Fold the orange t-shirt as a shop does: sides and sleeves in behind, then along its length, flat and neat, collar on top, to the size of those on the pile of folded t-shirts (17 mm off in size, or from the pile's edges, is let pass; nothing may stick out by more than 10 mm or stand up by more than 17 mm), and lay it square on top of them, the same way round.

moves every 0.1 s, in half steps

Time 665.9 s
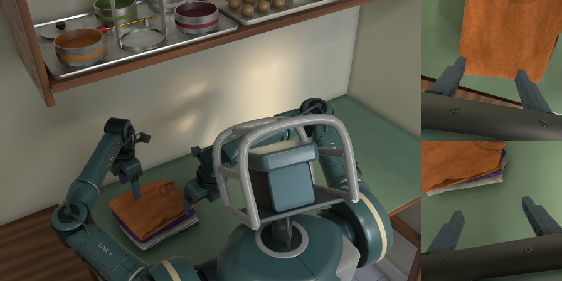C536 R484733489478593529578499562084e564675506 L432735505500600500560500420072e417691434

L483534496500500500497
L490536498
L494532499500500500497
L497528497
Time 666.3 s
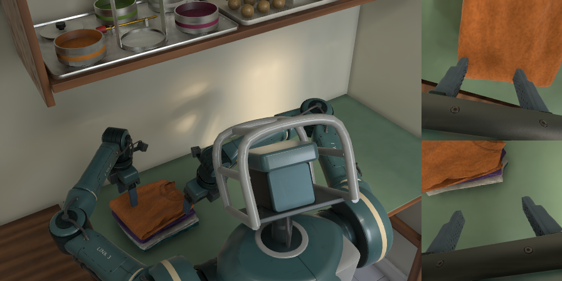C536 R484733489478593529578499562084e564675506 L430742505500600500560500420066e415695432

L499522498
L500514500
L502508500
L500504500
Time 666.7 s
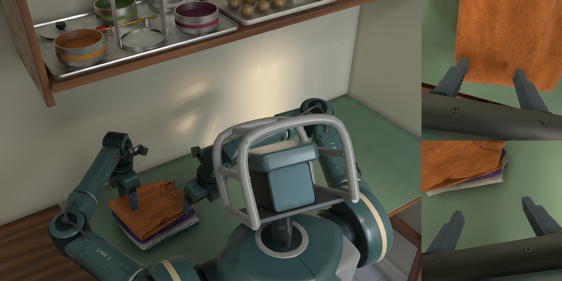C536 R484733489478593529578499562084e564675506 L430744504500600500560500420066e415696431

L500502500500500500497
hold
hold
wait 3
L502504500
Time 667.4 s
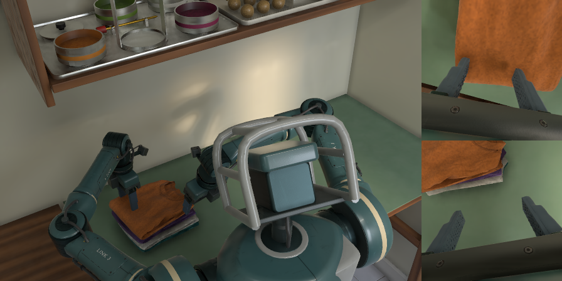C536 R484733488478593529578499562084e564675506 L430745504500600500560500420063e415696431

L502508500
L500510500
L500510500
L500510500
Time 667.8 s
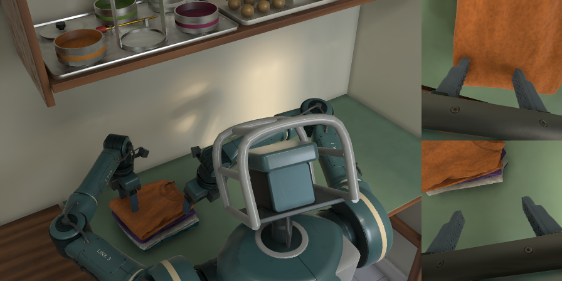C536 R484733488478593529578499562084e564675506 L430747504500600500560500420063e415697432

L500510500
L498510500
L498510500
L500510500
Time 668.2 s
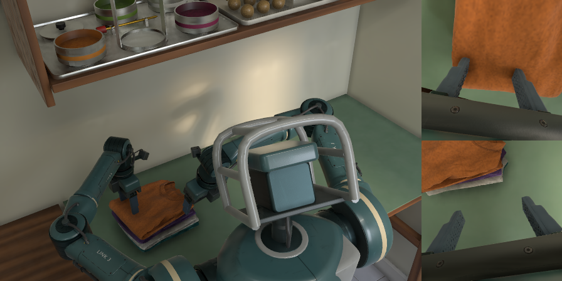C536 R484733488478593529578499562084e564675506 L430749504500600500560500420063e415698431

L500512500
L500512500
L500512500
L500510500
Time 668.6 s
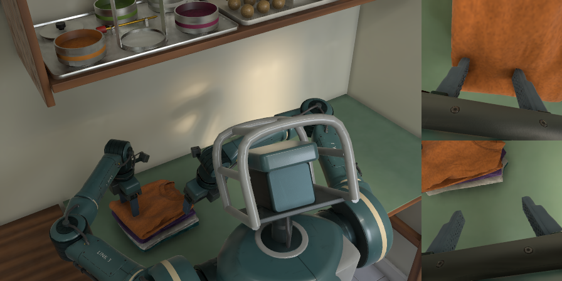C536 R484733488478593529578499562084e564675506 L430751504500600500560500420063e415699431

L500510500
L500510500
L500510500
L500510500
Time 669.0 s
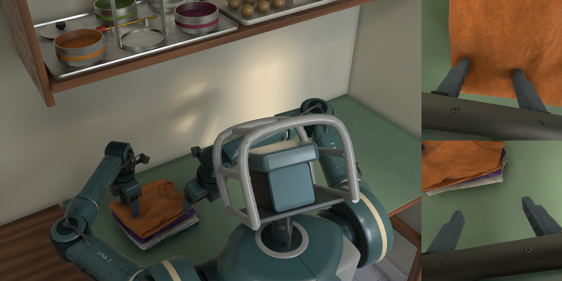C536 R484733488478593530578499562084e564675506 L430753504500600500560500420063e415700431

L500510500
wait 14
L500504500
L500500500
L500496500
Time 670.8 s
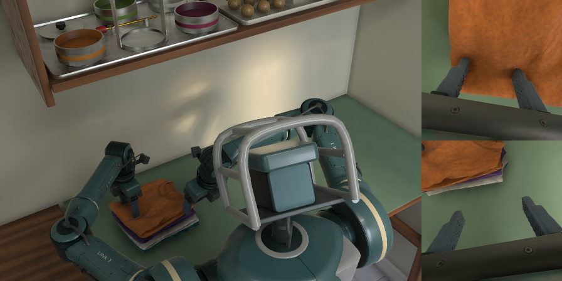C536 R484733488478593529578499562084e564675506 L430752504500600500559500420063e415700431

L500494500
L502490500
L502488500
L502488500
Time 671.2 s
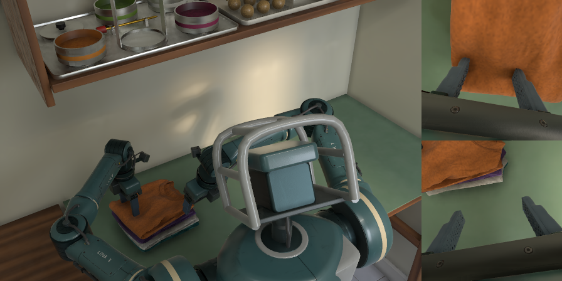C536 R484733488478593529578499562084e564675506 L430751505500600500560500420063e415699431

L502488500
L502488500
L502488500
L501490502
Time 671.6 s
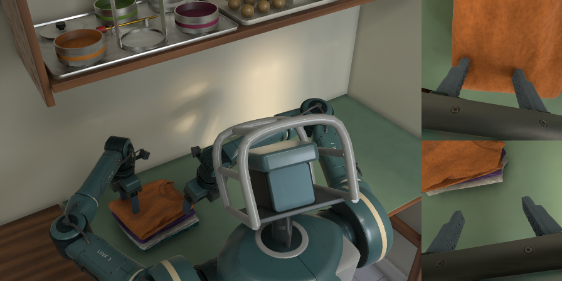C536 R484733489478593529578499562084e564675506 L430748505500600500560500420063e415698432

L501488502
L503488503
L505490503
L507492504
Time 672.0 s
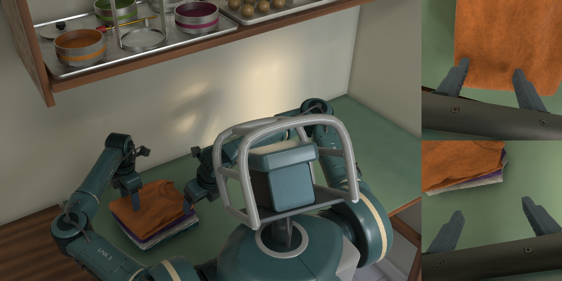C536 R484733488478593529578499562084e564675506 L431746505500600500560500420063e416697432

L507494506
L507494506
L507494504
L509492504
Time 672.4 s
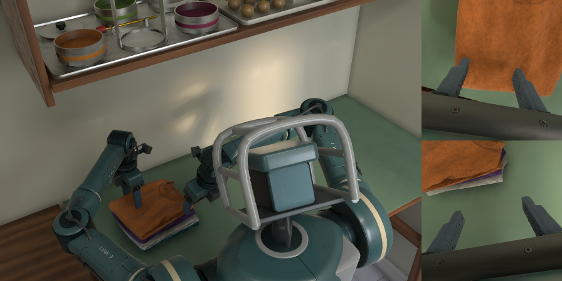C536 R484733489478593529578499562084e564675506 L433744506500600500560500420063e417696434

L509496506
L509498506
L509500506
L511500507
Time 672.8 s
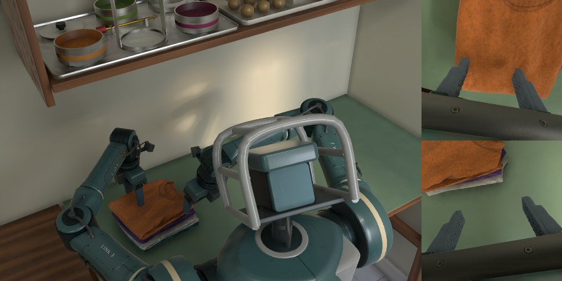C536 R484733488478593529578499562084e564675506 L434744508500600500560500420063e418696435

L511500507
L509500506
L509500506
L508500508
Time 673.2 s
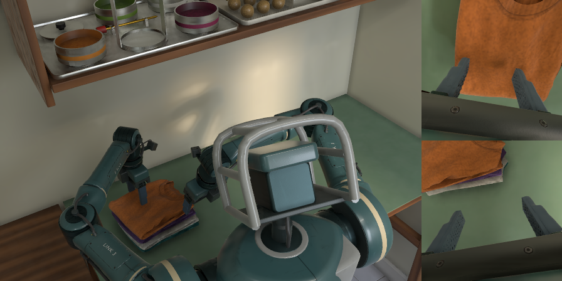C536 R484733488478593529578499562084e564675506 L436744509500600500560500420063e420696437

L510500509
L511500507
L509500506
L509500506
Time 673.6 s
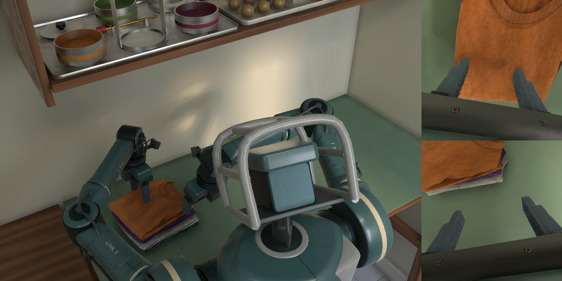C536 R484733488478593529578499562084e564675506 L438744511500600500560500420063e421696438

L511500507
L511502507
L509502506
L509502506
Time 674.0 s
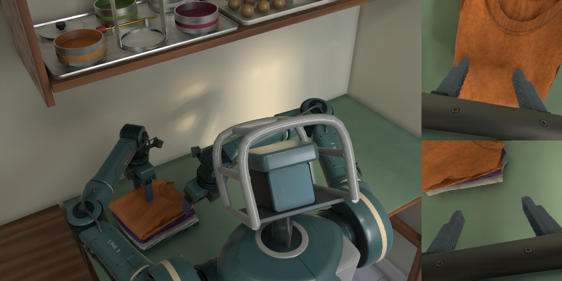C536 R484733489478593529578499562084e564675506 L440744512500600500560500420063e423696440

L509502506
L509504506
L507508506
L507508504
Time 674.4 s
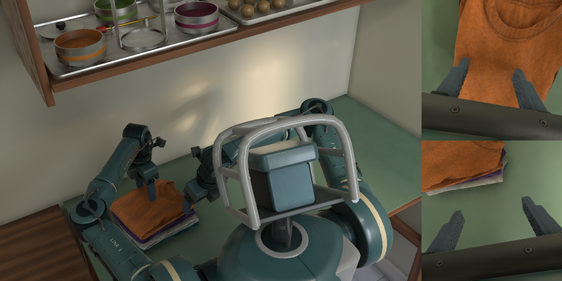C536 R484733488478593529578499562084e564675506 L442745514500600500560500420063e425696441

L507508504
L507508504
L505510505
L505510503
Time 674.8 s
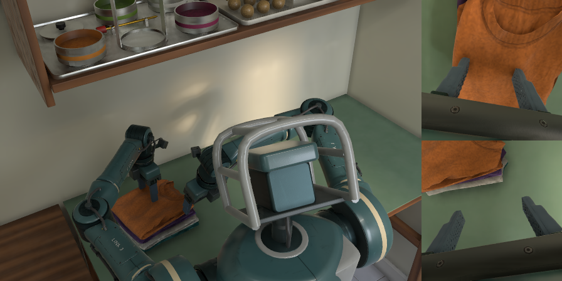C536 R484733488478593529578499562084e564675506 L444747515500600500560500420063e426697442

L503510503
L502510500
L500510500
L500510500
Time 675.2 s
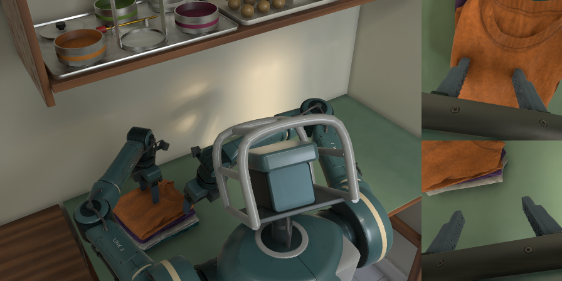C536 R484733489478593529578499562084e564675506 L444749515500600500560500420063e426698442

L500512500
L500512500
L500512500
L500512500
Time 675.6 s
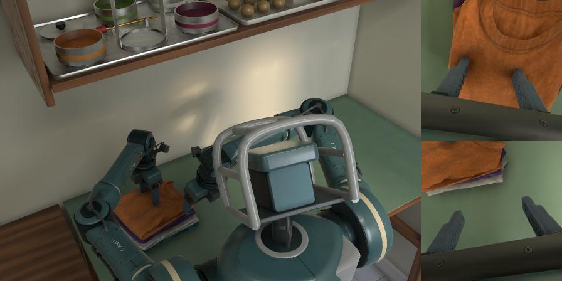C536 R484733488478593529578499562084e564675506 L444751515500600500560500420063e426699442

L501514502
L501512502
L500512500
L500514500
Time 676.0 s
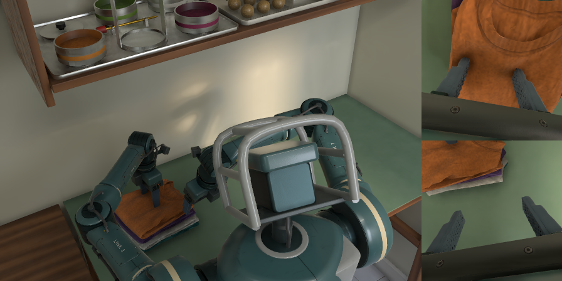C536 R484733488478593530578499562084e564675506 L444753515500600500560500420063e426700443

hold
L500500500
hold
hold
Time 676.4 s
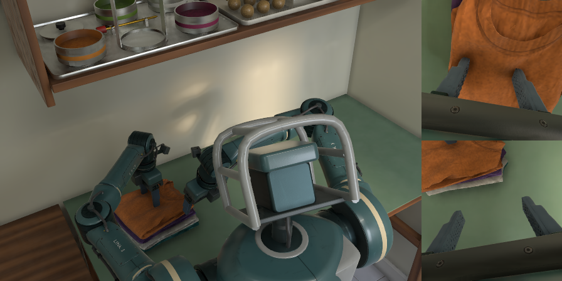C536 R484733488478593529578499562084e564675506 L444752515500600500559500420063e426700443

hold
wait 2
L500500500
L500496500500500500504
L500488502
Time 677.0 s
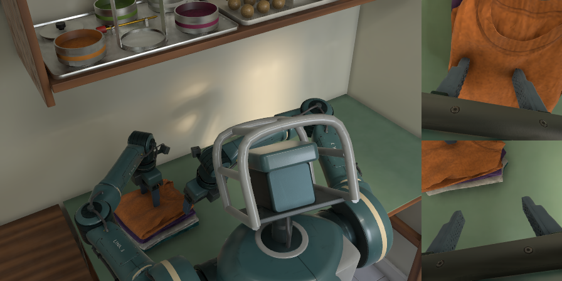C536 R484733488478593529578499562084e564675506 L444752515500600500559500420066e426699442

L501478502500500500506
L502468500
L500462498500500500505
L502456500
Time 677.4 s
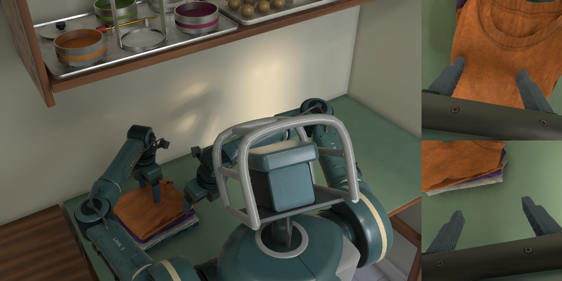C536 R484733489478593529578499562084e564675506 L444746515500600500559500420077e426696443

L504456501500500500505
L514454503
L521456505500500500505
L529460509
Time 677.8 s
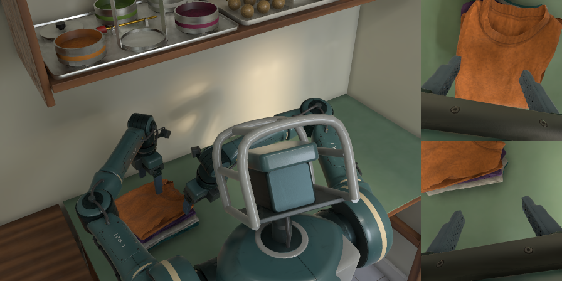C536 R484733488478593529578499562084e564675506 L447736516500600500559500420087e429692444

L529462509500500500506
L531466510
L532466512500500500504
L532472512
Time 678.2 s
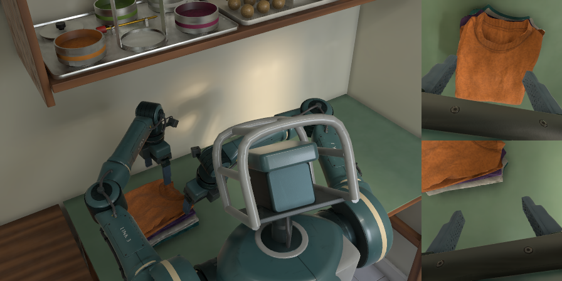C536 R484733488478593529578499562084e564675506 L453729518500600500559500420097e434687447

L532476512
L527482509
L523486508502500500503
L515492506
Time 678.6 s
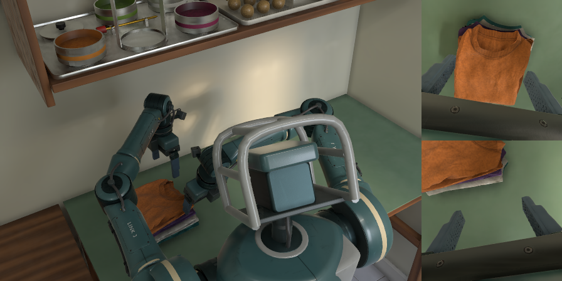C536 R484733489478593529578499562084e564675506 L459725520500600500559500420100e439685450

L509496504
L503498503
hold
hold
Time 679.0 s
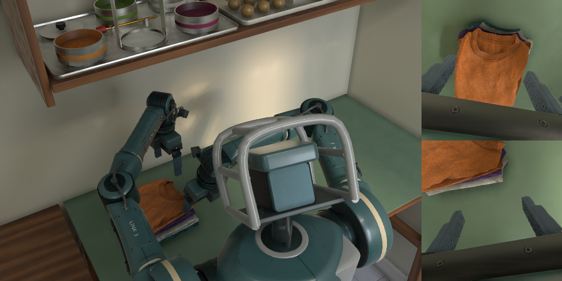C536 R484733488478593529578499562084e564675506 L460724521500600500559500420100e441684450

hold
R500500498 L499498498
R501498496500500500503 L498496493
R500496492 L495492488
R499496487500500500504 L492490484
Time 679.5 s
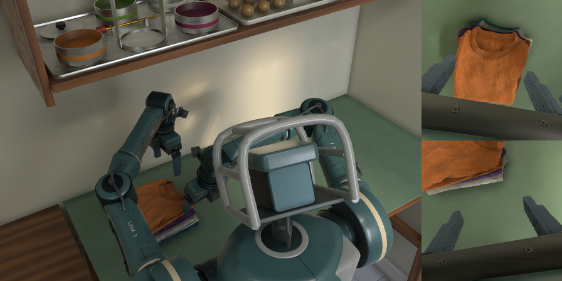C536 R485732488478593529579499562087e563675506 L460723520500600500559501420100e439684450

R500496484 L488486474
R501494480 L485484469498498500503
R502492476 L482480463e462484472
R501490471500500500505 L484478457e458480469
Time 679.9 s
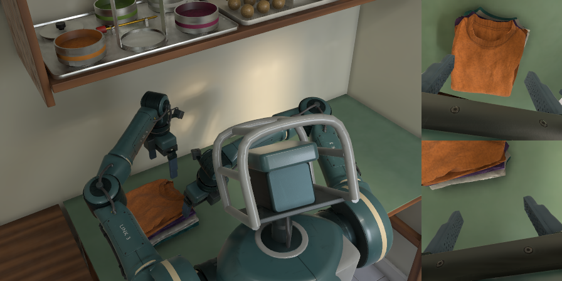C536 R485731484478593529579499562089e562673505 L457720514500600500560500420103e432682445

R499490469 L483478452e455482464
R499490469500500500503 L483484451e458482463
R501490471 L484486449e458484461
R501490469500500500503 L486488449500500500503e462484462
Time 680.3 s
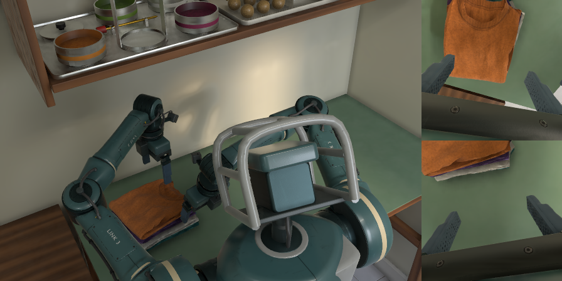C536 R485729477478593530579499562097e559671503 L454716503500600500560500420103e423679437

R501490469 L488490450e464488462
R501490469500500502503 L486492447e466492463
R501490469 L487490445498500500500e469484459
R501490469500500500503 L489492446498500500503e471480458
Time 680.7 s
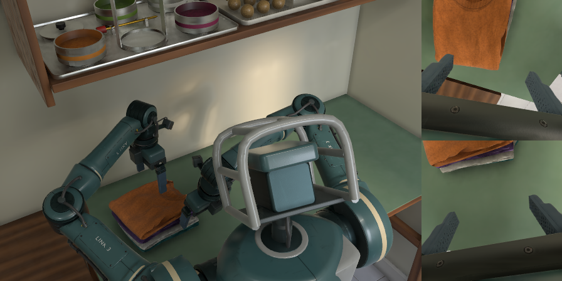C536 R485727471477593529579500562103e556669502 L451714492500600500560500420106e416676428

R501490471 L490494448e473486458
R501492471 L492496449
R500492473 L495496453
R499492477500500500504 L496496458
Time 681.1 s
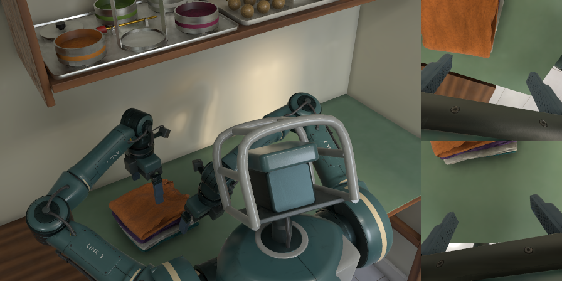C536 R486725465477593530579500562106e553666500 L450712481500600500560500420109e411674420

R500494484 L496498466
R501496488 L496500474
R500498492 L498500483
R500498494 L499500489
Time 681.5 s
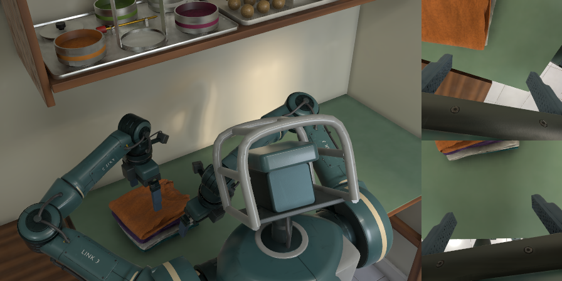C536 R486724462477593530579500562110e551665499 L450712475500600500560500420109e408675415

hold
L500500498
hold
hold
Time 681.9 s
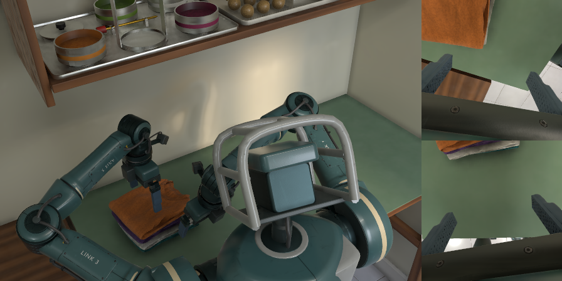C536 R486723461477593530579500562110e551665498 L450712475500600500560500420109e408675415

hold
hold
hold
hold
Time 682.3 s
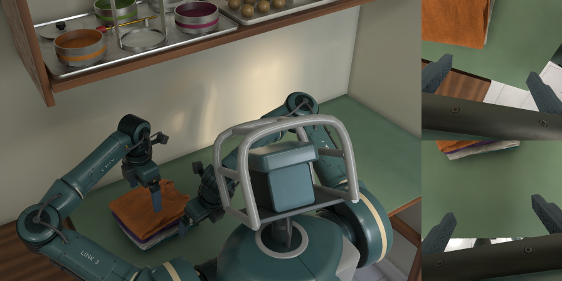C536 R486723461477593530579500562110e551665498 L450712475500600500560500420109e408675415

done
